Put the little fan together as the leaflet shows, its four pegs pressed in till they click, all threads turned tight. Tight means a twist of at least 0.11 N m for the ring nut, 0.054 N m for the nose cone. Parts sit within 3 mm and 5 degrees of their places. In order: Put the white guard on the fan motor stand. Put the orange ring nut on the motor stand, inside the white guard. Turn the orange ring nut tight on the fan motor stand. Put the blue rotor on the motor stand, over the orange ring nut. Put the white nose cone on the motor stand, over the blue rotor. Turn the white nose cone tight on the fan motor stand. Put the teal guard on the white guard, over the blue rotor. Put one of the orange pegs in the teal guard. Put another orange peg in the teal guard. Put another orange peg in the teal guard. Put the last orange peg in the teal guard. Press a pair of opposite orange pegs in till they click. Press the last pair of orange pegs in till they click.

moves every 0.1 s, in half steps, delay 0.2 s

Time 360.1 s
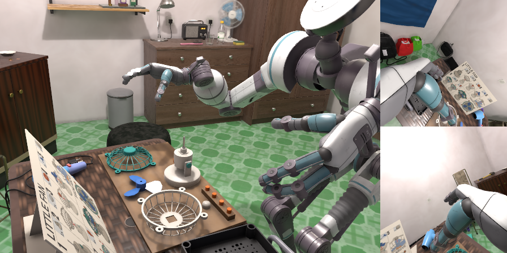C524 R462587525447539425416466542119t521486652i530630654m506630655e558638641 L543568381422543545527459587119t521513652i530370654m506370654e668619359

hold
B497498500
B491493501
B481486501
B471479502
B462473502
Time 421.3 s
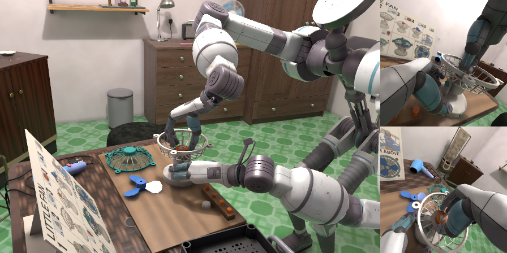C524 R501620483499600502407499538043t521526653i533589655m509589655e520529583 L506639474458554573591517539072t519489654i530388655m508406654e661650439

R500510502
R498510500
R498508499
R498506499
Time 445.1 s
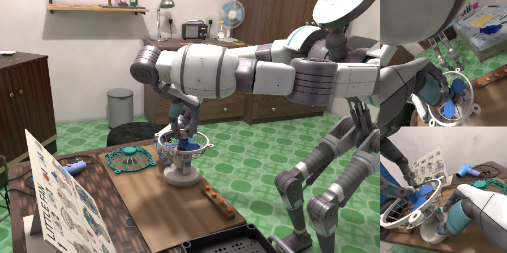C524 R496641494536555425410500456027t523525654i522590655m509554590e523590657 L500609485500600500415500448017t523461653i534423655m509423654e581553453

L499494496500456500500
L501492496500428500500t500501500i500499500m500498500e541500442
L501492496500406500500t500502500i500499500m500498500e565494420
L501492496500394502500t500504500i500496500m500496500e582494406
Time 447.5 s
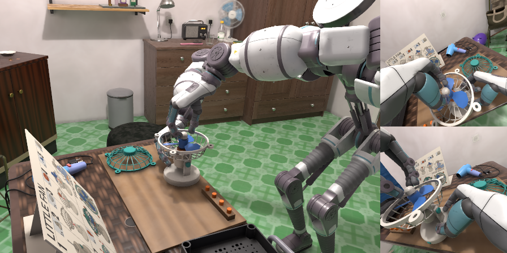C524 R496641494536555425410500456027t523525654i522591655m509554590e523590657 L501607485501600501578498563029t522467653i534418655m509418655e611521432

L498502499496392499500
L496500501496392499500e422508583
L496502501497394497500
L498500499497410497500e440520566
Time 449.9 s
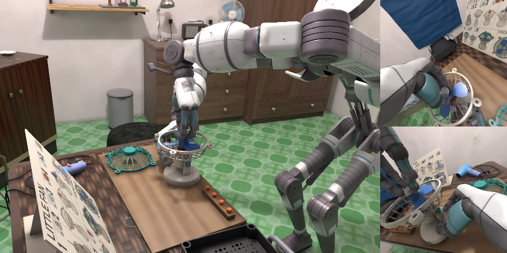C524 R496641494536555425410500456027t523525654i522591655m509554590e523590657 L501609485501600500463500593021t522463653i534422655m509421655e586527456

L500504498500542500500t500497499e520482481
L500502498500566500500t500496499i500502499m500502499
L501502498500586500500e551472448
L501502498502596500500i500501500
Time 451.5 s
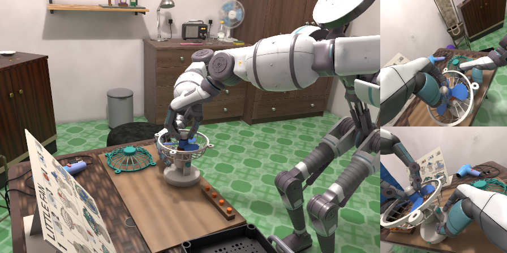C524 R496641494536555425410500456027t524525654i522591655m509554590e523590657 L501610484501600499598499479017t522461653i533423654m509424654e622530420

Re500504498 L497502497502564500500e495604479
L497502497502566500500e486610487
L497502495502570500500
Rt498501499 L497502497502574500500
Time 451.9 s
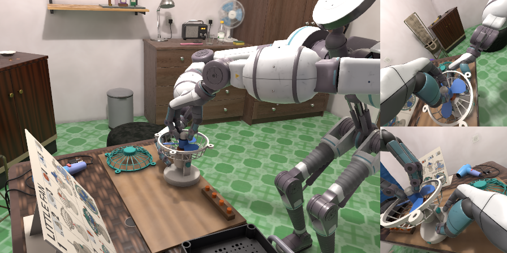C524 R496641494536555425410500456027t524525654i522591655m509554590e523590657 L501610484500600499582499443017t522461653i533423654m509424654e621547417

L496502499501582498500i500504499
L496504499501592498500e426540549
L496504499501598498500
L496502499501600498500e409514574
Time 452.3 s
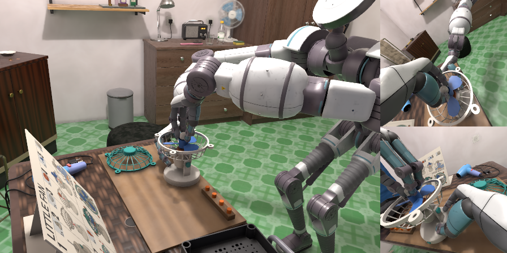C524 R496642494536555425410500457027t523525653i523591655m509554590e523591657 L501610484500600500541500409017t522461653i534423654m509424654e611559422

L496502501500600498500
L496502501498598499500e412496585
L496504501497598497500
L496502501497598497500e422484593
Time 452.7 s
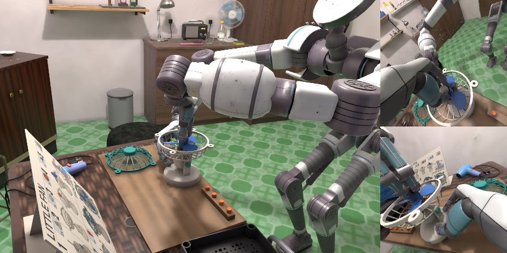C524 R496642494536555424410500456027t523525653i523591655m509554590e523591657 L501610484499600502472501404016t522460653i534423654m509424654e594562436

L496502501497584497500e439470579
L498502500498564499500m500499501e462456555
L500502498498538499500
hold
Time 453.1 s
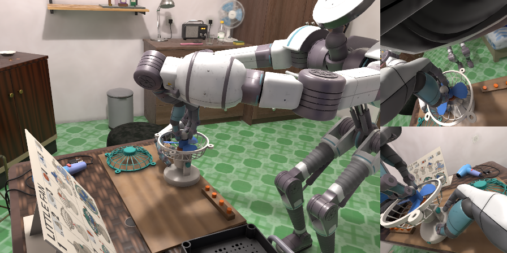C524 R496642494536555424410500456027t523525653i523591655m509554590e523591657 L500610484500600502422501438016t522460653i534423654m509424653e583557450

Li499503499
Lt500498500
hold
hold
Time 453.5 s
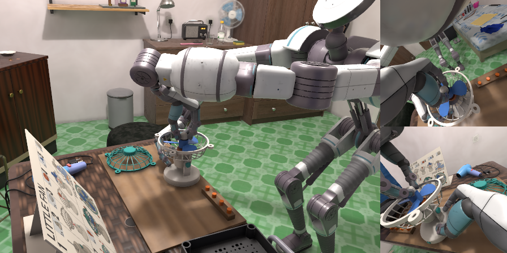C524 R496642494536555424410499456027t523525653i523591655m509554590e523591657 L500610484501600501415501447016t521461653i534423654m509424654e582555452

hold
L498502499500498500500t500499500i500501500
L498498499500480500500t500501500i500499500e509492487
L500494498498456500500m500499500
L499490496498428500500t500501500i500499500m500499500
L501488498500406502500t500501500i500499500m500499500e562496419
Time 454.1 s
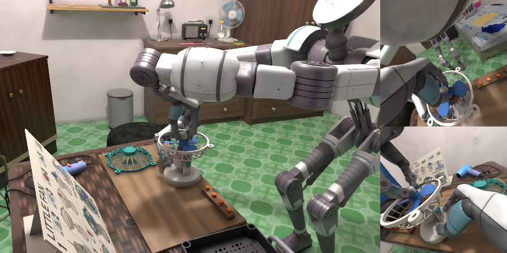C524 R496642494536555424410500456027t523525653i523591655m509554590e523591657 L500610484501600501420501440018t521461653i534422654m509423654e584554450

L501492498502394501500t500503500i500498500m500498500e580492406
L501496498502392501500t500504500i500496500m500496500e590490406
L501500498502392501500i500497500
L501498498503394503500t500502500e601480418
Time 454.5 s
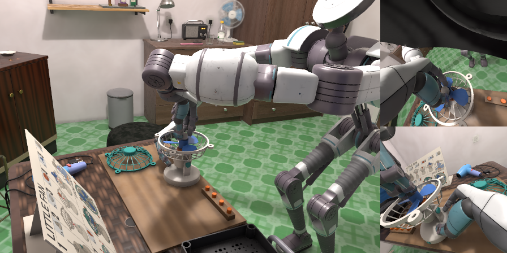C524 R496642494536555424410500456027t523525653i523590655m509554590e523591657 L501608484501600499473499404022t521463653i534420654m509421654e598553433

L502498500503400503500m500499500e591464434
L502498501503406503500t500501500m500499500e579448452
L500500502503414503500
L500498500503424503500e550430484
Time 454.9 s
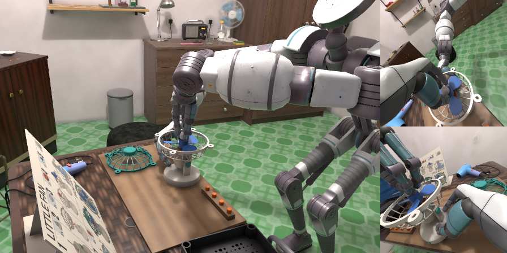C524 R496642494536555425410500456027t523525653i523591655m509554590e523591657 L501608484502600499544498410028t521466653i534418654m509418654e615546421

L500500500501432504500
L500500502501434504500
L500500502500436502500e513412521
L500500502500438502500
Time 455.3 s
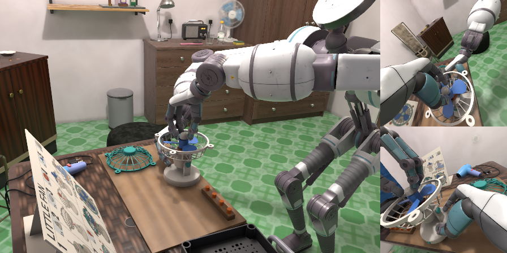C524 R496642494536555425410500456027t523525653i523591655m509554590e523591657 L501608484501600500584499445028t521466653i534418655m509418654e622531420

L499500502498440500500e497450521
L500502500498436500500e491498506
L498502499498432500500e483536496
L498502500498428500500e474558494
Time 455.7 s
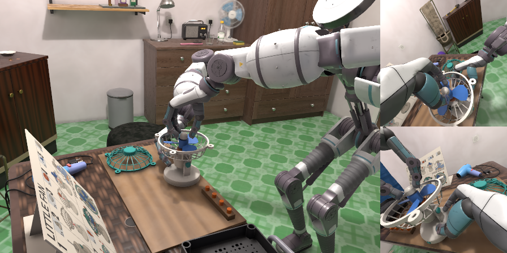C524 R496642494536555424410500456027t523525653i523591655m509554590e523591657 L502608484502600500599499486028t521466653i534418655m509417654e622521424

L498502500498416500500e456560507
L496502501498402500500
L497500503496394501500
L497498505496392499500e412484577
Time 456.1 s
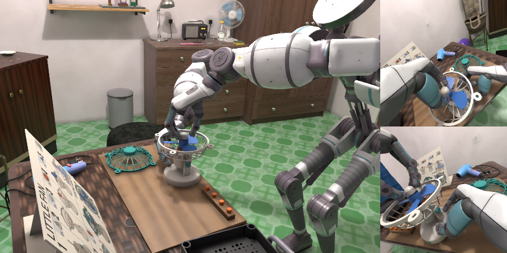C524 R496642494536555425410500456027t523525653i523591655m509554590e523590657 L502609484501600501591498540028t521466653i534418655m509417654e614531425

L497500503496392499500e413484583
L496500501497392497500e415482591
L498502500497392497500
L499500502497396497500e429488589
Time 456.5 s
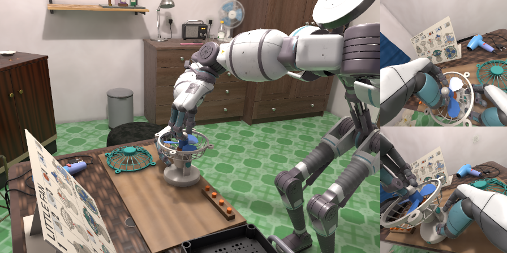C524 R496642494536555425410500456027t523525653i523591655m509554590e523590657 L501609484500600502530498595028t521466653i534418655m509417654e598528440

L498500500497412497500e443488578
L496496501497434497500
L498500500498462499500
hold
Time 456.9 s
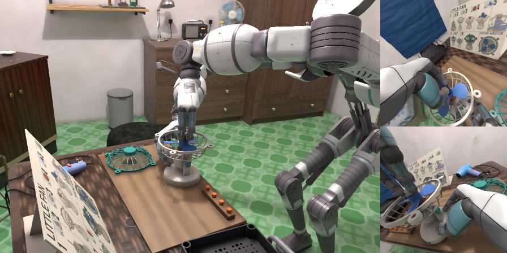C524 R496642494536555425410500456027t523525653i523591655m509554590e523590657 L501608485501600501469499595028t521466653i534418655m509417654e587528453

L500502500500498498500
hold
hold
hold
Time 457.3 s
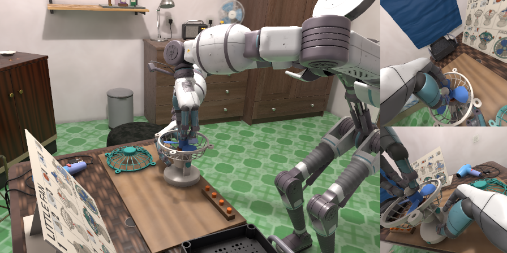C524 R496642494536555425410500456027t523525653i523591655m509554590e523590657 L501608485501600500462500593028t521466653i534418655m509417654e586529455

R502508500 L500506498t500498500i500501500m500501500
R502504500 L500512498t500495500i500505500m500504500
R503506497502502500500 L498512499500502500500
R505508495 L498508499500508500500t500496500i499505500m500504500e504492499
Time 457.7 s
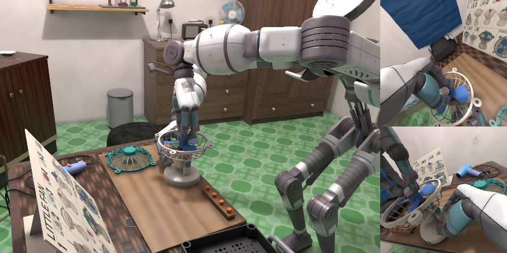C524 R496641494536555425410500456027t522525653i522591655m509554590e523590657 L501610484501600500463500593023t521464653i534420655m509420654e586529455

R505510495 L500504500500522500500t500499500i499500500m501500500
R505512495 L502502500500542500500t501496499i499502499m500502499
L501502498502566500500m500501499
L500500498502586500500t500496499m500502500e553474446
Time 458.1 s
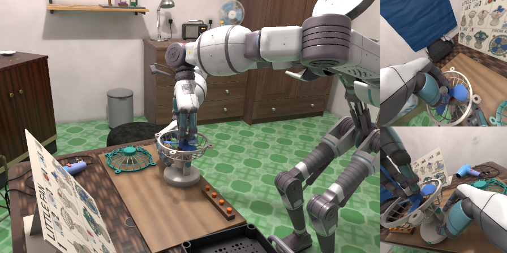C524 R496641494536555424410500457027t522525653i522591655m509554590e523591657 L501610485502600500477500597019t522461653i533423654m509421654e587527453

L501500498502596501500
L501500498500598502500e571484429
L501500498502600501500
L501500498502600501500e576506426
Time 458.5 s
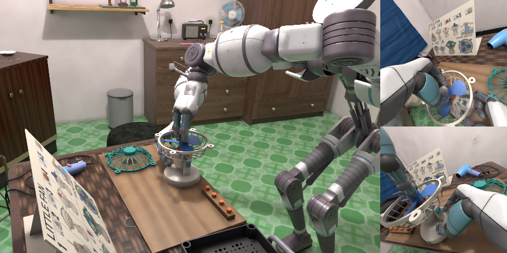C524 R496641494535555424410499457027t523525653i522591655m509554590e523592657 L501610485502600500540499592018t522461653i533423654m509422654e599524441

L501500496502598501500
L501500496502598501500e576520432
L499502496504592501500
L499500496504586501500e555518456
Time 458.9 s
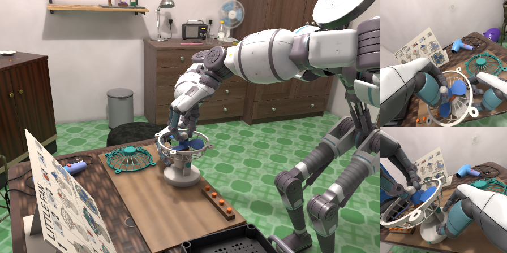C524 R496641494535555424410499457027t523525653i522591655m509554590e523592657 L502610484502600498593499537018t522461653i533423654m509422655e613526427

L499500496504580501500e543514467
L497500497502572501500
L497500497504566501500
L497500497504566501500
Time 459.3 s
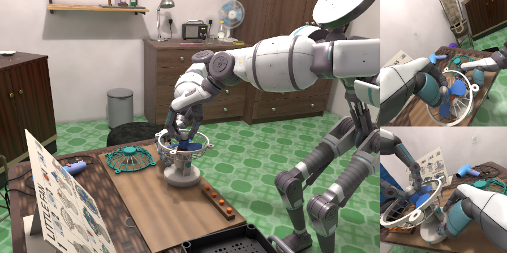C524 R496641494535555424410499457027t523525653i522591655m509554590e523592657 L502611484502600498599498490018t522461653i533423654m509422655e622530421

L498500499504564501500e501576479
L496500499502564500500t499496499i500501500m500502499e492600483
L497502497502566500500e484606492
L497502497502572500500
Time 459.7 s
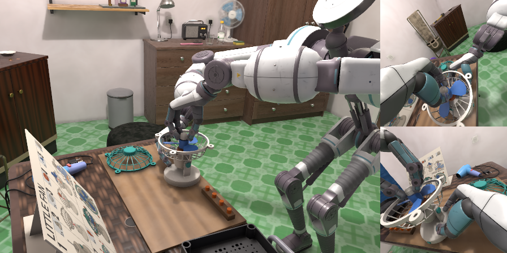C524 R496641494535555424410499457027t523525653i522591655m509554590e523592657 L502610484501600499582499442018t521461653i533424654m509422654e622544416

L496500499502576500500
L496502499501584498500e441548535
L496502499501592498500
R503512497501500498500 L496502499501598498500e416526562
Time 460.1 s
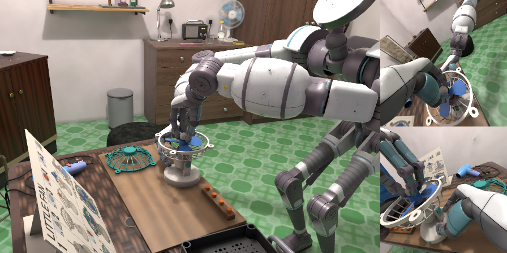C524 R496641494535555424410499457027t523525653i522591655m509554590e523592657 L502610484500600500546500411018t522461653i533423654m509422654e615558419

L496502501501598498500
L494502501500600498500e409502582
L494502501500600498500
L495500503498600499500e416488593
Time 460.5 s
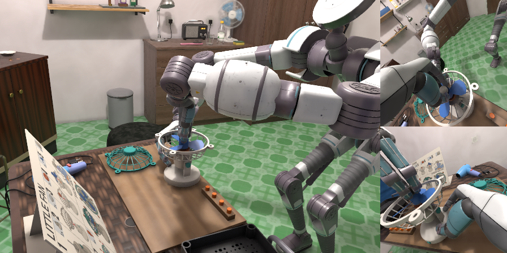C524 R496641494535555424409500458027t523525653i522591655m509554590e523592657 L501610483499600501471501404018t522461653i533423654m509422654e598563432

L497502503497596497500e425474590
L497500503497582497500e444456575
L499500502497562497500i500502500e459458558
L499500502498536499500
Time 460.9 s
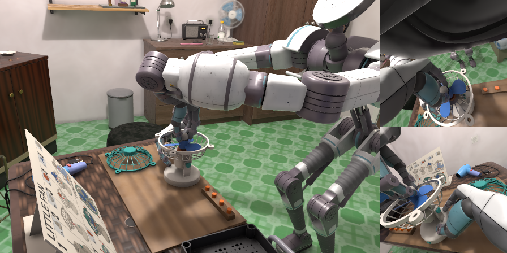C524 R496642494535555424409500458027t523525653i522591655m509554590e524592657 L501610484500600502421501439018t522461653i533423654m509422654e584558448

hold
hold
hold
Lt499498500i500501500m500501500
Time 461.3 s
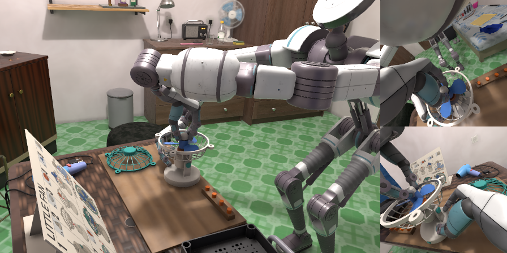C524 R497641494535555424409500458027t523525653i522591655m509554590e524592657 L501610484500600501415501448018t522461653i534423655m509422654e582555452

L498500500500496500500t500499500i500501500m500501500
L498496500500480500500t500501500i500499500m500499500
L500494500500456500500e521496468
L500490498500428500500t500501500i500499500m500498500
